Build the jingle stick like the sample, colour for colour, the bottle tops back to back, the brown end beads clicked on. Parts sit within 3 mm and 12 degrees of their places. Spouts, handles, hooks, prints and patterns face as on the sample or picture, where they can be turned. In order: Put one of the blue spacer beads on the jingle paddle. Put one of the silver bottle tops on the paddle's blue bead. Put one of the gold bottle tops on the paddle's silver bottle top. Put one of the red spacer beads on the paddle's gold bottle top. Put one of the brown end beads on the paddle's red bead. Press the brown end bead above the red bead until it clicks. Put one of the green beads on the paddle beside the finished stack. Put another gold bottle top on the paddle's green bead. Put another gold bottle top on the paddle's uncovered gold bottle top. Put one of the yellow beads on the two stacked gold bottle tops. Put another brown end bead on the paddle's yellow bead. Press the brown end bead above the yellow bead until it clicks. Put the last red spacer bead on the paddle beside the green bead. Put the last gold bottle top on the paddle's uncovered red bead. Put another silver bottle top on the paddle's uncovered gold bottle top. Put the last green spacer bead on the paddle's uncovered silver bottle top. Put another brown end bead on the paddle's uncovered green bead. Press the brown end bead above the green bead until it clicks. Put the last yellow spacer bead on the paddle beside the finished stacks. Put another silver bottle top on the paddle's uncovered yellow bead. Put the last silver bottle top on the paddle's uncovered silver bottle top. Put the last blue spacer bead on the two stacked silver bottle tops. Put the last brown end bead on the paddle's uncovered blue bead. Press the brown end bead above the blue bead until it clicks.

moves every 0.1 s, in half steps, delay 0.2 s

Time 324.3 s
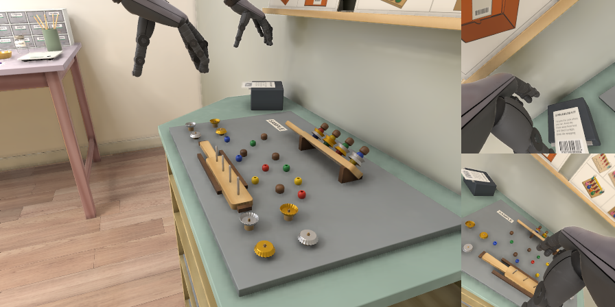C527 R469529397500600500595500531096t515488623i526605624m505606625r484606622l460602603e381444355 L515534522500600500405500468096t515512623i526395624m505394625r484394622l460398603e412468525

hold
B499495504
B496482513
B492467526
B489455535
B488450538
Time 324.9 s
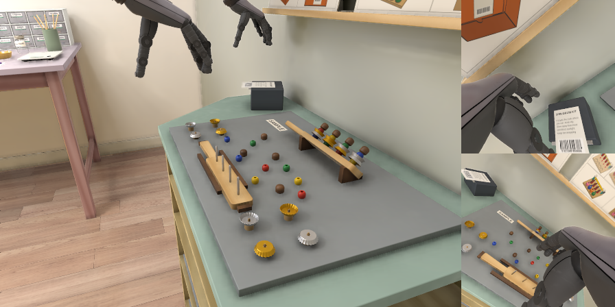C527 R471529395500600500594500533096t515488623i526605624m505606625r484606622l460602603e383444352 L515534522500600500406500466096t515512623i526395624m505394625r484394622l460398603e412468523

B489455534
B492466525
B497484513
hold
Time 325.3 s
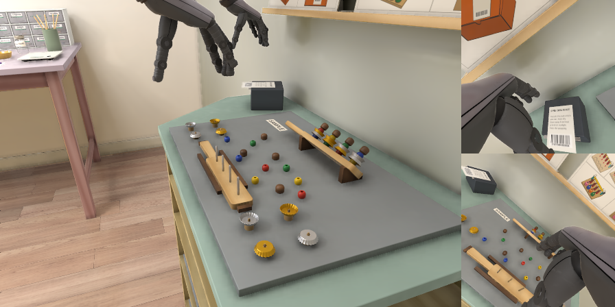C527 R481528386500600500590500543096t515488623i526605624m505606625r484606622l460602603e398444336 L512534516500600500410500457096t515512623i526395624m505394625r484394622l460398603e409468508

hold
hold
hold
hold
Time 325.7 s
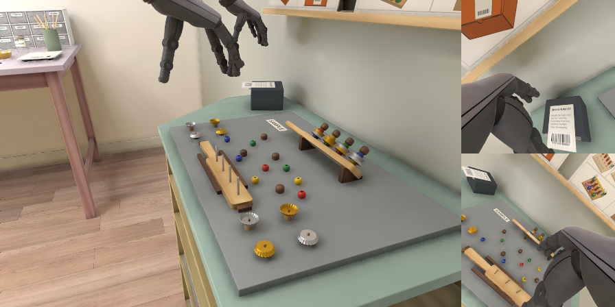C527 R482529386500600500590500544096t515488623i526605624m505606625r484606622l460602603e402444332 L512534517500600500410500456096t515512623i526395624m505394625r484394622l460398603e409468505

hold
hold
R500504500 L500504500
R500514500e500514500 L500514500e500514500
R500530500e502530499 L500530500e500532500
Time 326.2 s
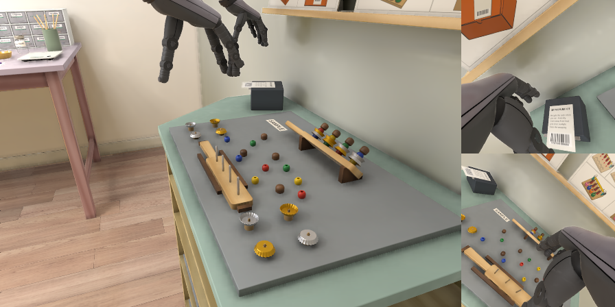C527 R482529386500600500590500544096t515488623i526605624m505606625r484606622l460602603e401444332 L512534516500600500410500456096t515512623i526395624m505394625r484394622l460398603e409468505

R500546500e498548501 L500546500e500544500
R500556500e491562511 L500556500e503544503
R500554500e491558508 L500552503e503542503
R500548500e497548503 L500548500e501544502
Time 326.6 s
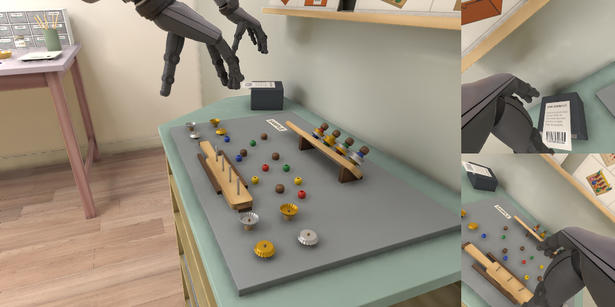C527 R482536386500600500590500544096t515488623i526605624m505606625r484606622l460602603e401450333 L512542516500600500410500456096t515512623i526395624m505394625r484394622l460398603e409473505

R500542500e502542499 L502540499e499544498
R500542500e502542499 L502542499e499544498
R500536500e506534495 L500536500e497544497
R500522500e512518487 L500524500e496540495
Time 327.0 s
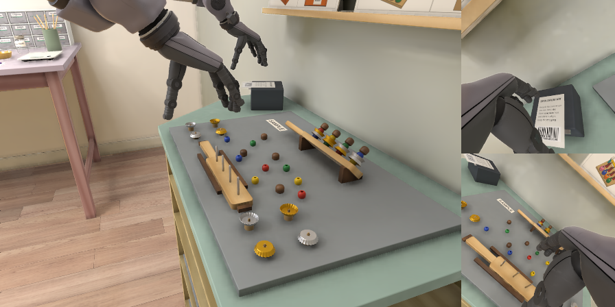C527 R482546386500600500590500544096t515488623i526605624m505606625r484606622l460602603e400461334 L512551516500600500410500456096t515512623i526395624m505394625r484394622l460398603e410482506

hold
R500500500
hold
hold
